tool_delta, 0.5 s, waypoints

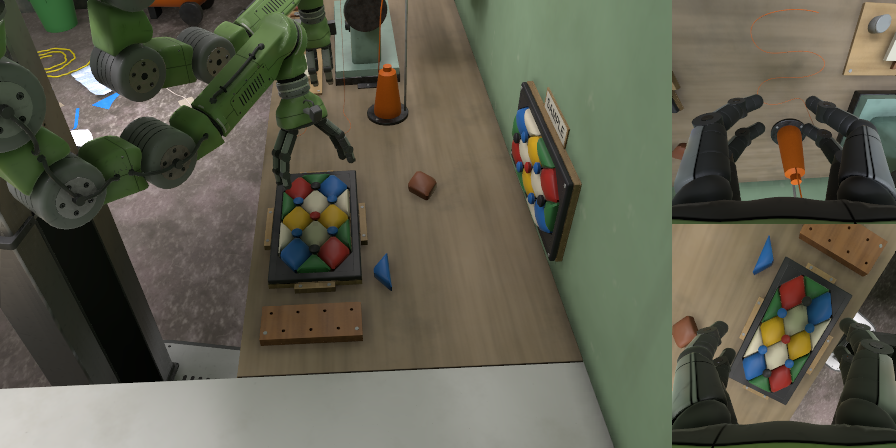R -89 747 975, 17 94 -29, -86 0 -51, 125, tips 18 -71 147, 18 70 147, -18 71 146, -18 -71 147. L -83 775 1393, 7 99 7, -1 -7 100, 46, tips 18 31 146, 18 -31 147, -18 -31 146, -18 31 146. Base. Camera 1704, -4 68 73, 100 6 0

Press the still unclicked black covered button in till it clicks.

done
